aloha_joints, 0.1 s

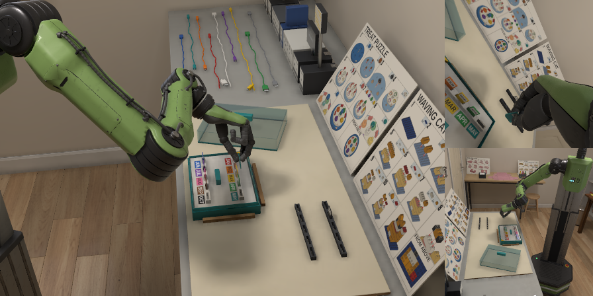R joints -15 50 117 -104 63, 317 -492 980, -33 -30 -89, 53 -85 9, 0, tips 15 41 125, 23 54 126, 7 53 126, -10 43 56. Torso joints 835. Base. Camera -787 -902 1789, 77 32 -55, 35 -94 -5
[-0.270, 0.876, 2.041, -1.812, 1.106, 0.00, 0.015, 0.041, 0.125, 0.023, 0.054, 0.126, 0.007, 0.053, 0.126, -0.010, 0.043, 0.056, 0.835, 0.000, 0.000, 0.000]

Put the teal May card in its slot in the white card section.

[-0.260, 0.853, 2.008, -1.795, 1.093, 0.00, 0.016, 0.050, 0.122, 0.022, 0.049, 0.124, 0.006, 0.048, 0.123, -0.010, 0.043, 0.055, 0.835, 0.000, 0.000, 0.000]
